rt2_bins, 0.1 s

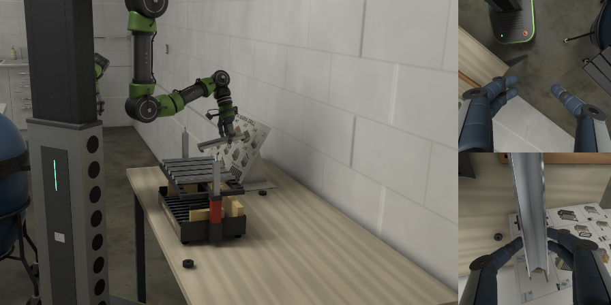R 370 -408 222, 27 7 -96, 63 74 23, 31, tips 0 -24 144, 12 25 147, -12 25 146. L 380 293 255, -4 -9 -100, 17 98 -10, 52, tips 0 35 145, 12 -34 146, -12 -34 147. Base. Camera -1492 -1304 728, 87 42 -26, 44 -90 2

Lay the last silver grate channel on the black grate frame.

0 129 124 137 122 132 140 221 128 128 128 128 128 128 128 128 128 128 128 128 128 128 128 150 128 128 128 128 128 128 128 128 128 128 128 128
